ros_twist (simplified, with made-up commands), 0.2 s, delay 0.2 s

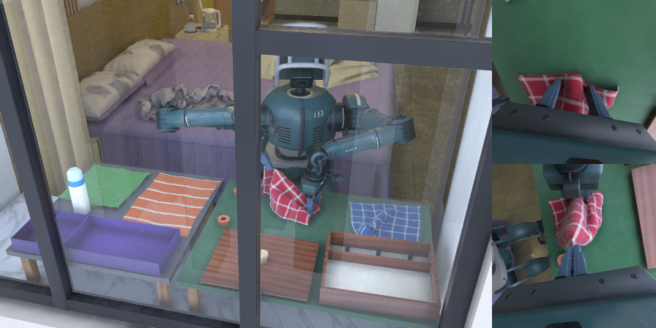R 338 -133 148, 10 41 -91, 97 -23 0, 2. L 405 18 17, 0 0 -100, 88 -48 0, 48. Base. Camera 1857 -214 1053, -86 0 -51, 1 100 -1

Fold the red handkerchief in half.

right_twist: {linear: {x: 0.000, y: 0.000, z: 0.000}, angular: {x: 0.00, y: 0.00, z: 0.00}}
right_gripper: {position: 0.005}
left_twist: {linear: {x: 0.024, y: -0.008, z: -0.003}, angular: {x: 0.00, y: 0.00, z: 0.00}}
left_gripper: {position: 0.045}
cmd_vel: {linear: {x: 0.000, y: 0.000}, angular: {z: 0.00}}
